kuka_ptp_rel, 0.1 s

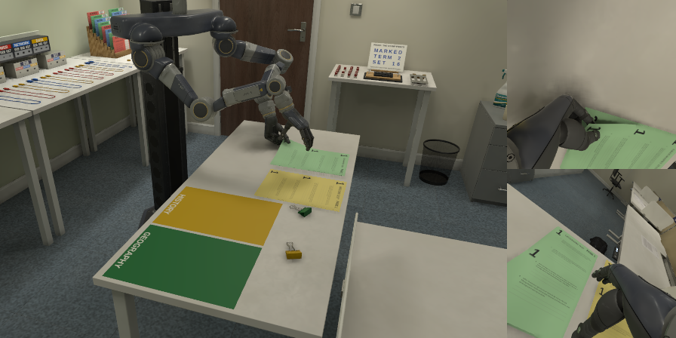R joints -20 57 -14 53 8 -80 9, 619 63 867, -13 -5 -99, 92 36 -14, 96, tips 15 -12 123, 21 106 124, 4 107 126, -12 107 122, -28 104 102. L joints 54 71 -119 108 31 -58 -108, 492 188 786, 92 -9 -39, 39 -4 92, 0, tips 16 -38 125, 18 -52 126, 6 -45 62, -11 -43 56, -22 -42 51. Torso joints 531. Base. Camera 1453 -1165 1490, -58 68 -45, 75 66 3

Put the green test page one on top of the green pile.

L: PTP_REL {A1 -0.09, A2 -0.15, A3 0.05, A4 -0.06, A5 -0.10, A6 -0.22, A7 0.27}
